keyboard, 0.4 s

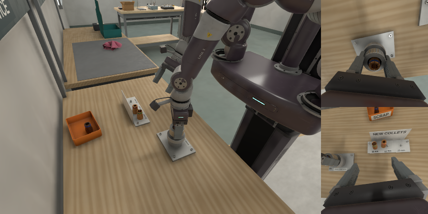R 17 383 655, -49 80 -33, -55 0 83, 94. L 73 459 447, 0 100 0, -4 0 100, 54. Base. Camera 539, 1 61 79, 100 -2 0

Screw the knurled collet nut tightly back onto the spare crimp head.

L> r1 e4 x10
